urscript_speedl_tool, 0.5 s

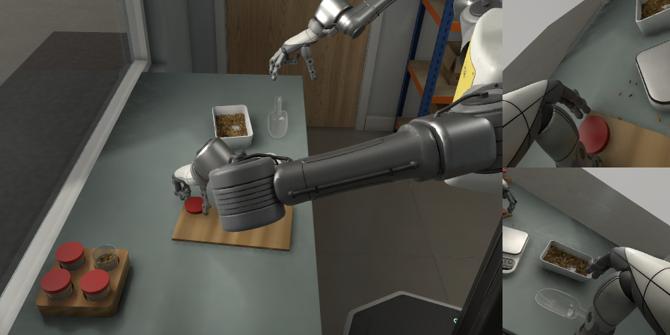R 132 682 1351, -1 99 -11, -100 0 8, 104, tips 9 -10 133, 26 113 134, 7 113 136, -11 43 72. L -145 834 941, 0 100 0, 72 0 -70, 70, tips 12 -8 134, 26 -94 135, 7 -93 136, -11 -43 71. Base. Camera 863, 0 61 79, 100 0 0

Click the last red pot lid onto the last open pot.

speedl(in_tool([0.000, 0.000, 0.000, 0.00, 0.00, 0.00]), a=5) # right
rq_move(0) # right
set_thumb([0.000, 0.000, 0.000]) # right
set_index([0.000, 0.000, 0.000]) # right
set_middle([0.000, 0.000, 0.000]) # right
set_ring([0.000, 0.000, 0.000]) # right
speedl(in_tool([0.000, -0.001, 0.007, 0.00, 0.00, 0.00]), a=5) # left
rq_move(92) # left
set_thumb([0.000, -0.006, 0.000]) # left
set_index([0.000, 0.006, 0.000]) # left
set_middle([0.000, 0.004, -0.002]) # left
set_ring([0.000, 0.000, 0.000]) # left
set_base([0.000, 0.000, 0.000])
